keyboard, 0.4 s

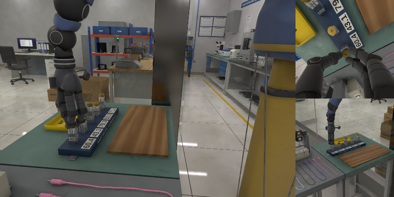R -252 264 559, -1 100 -1, 77 0 -64, 10, tips 0 -17 175, 15 19 178, -15 12 178. Base. Camera 373, 1 31 95, 100 -3 0

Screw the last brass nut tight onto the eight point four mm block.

> d2 w3 e42 x10
